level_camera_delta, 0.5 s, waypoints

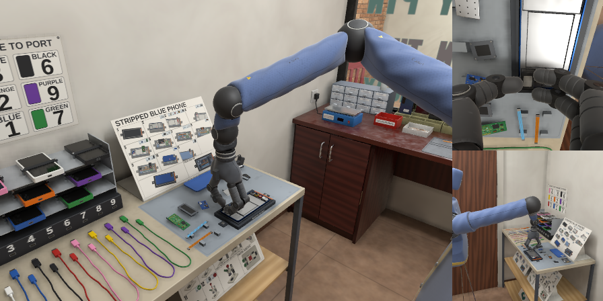R -3 606 858, 1 100 -1, 72 -1 -70, 13, tips 0 -18 159, 15 17 160, -15 17 160. Base. Camera 636, 0 42 91, 100 1 0

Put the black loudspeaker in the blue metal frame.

R499508500501501499487t500503499i500498498m500499499 B500500500
